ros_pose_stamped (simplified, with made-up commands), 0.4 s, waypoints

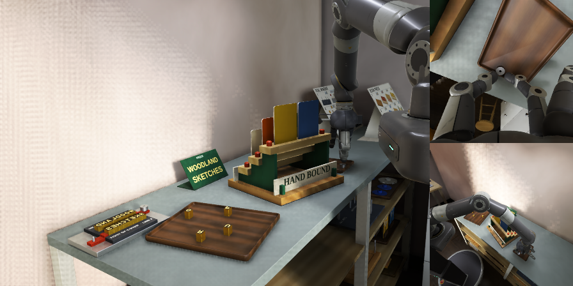R 193 -660 937, 0 1 -100, 6 -100 -1, 13, tips 0 -19 176, 30 123 158, 0 17 178, -30 125 157. Base. Camera 293 763 1297, 27 -94 -21, -96 -26 -5
pose: {position: {x: 0.1930, y: -0.6604, z: 0.9372}, orientation: {x: -1.000, y: -0.029, z: 0.002, w: 0.004}}
gripper: {position: 0.0126}
thumb: {thumb_x: 0.0000, thumb_y: -0.0191, thumb_z: 0.1758}
index: {index_x: 0.0303, index_y: 0.1234, index_z: 0.1583}
middle: {middle_x: 0.0000, middle_y: 0.0168, middle_z: 0.1778}
ring: {ring_x: -0.0303, ring_y: 0.1245, ring_z: 0.1569}
base: {forward: 0.0000, left: 0.0000, turn_left: 0.000}

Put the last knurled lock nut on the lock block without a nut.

pose: {position: {x: 0.1932, y: -0.6607, z: 0.9237}, orientation: {x: -1.000, y: -0.029, z: 0.002, w: 0.004}}
gripper: {position: 0.0041}
thumb: {thumb_x: 0.0000, thumb_y: -0.0141, thumb_z: 0.1758}
index: {index_x: 0.0303, index_y: 0.1244, index_z: 0.1572}
middle: {middle_x: 0.0000, middle_y: 0.0128, middle_z: 0.1778}
ring: {ring_x: -0.0303, ring_y: 0.1243, ring_z: 0.1570}
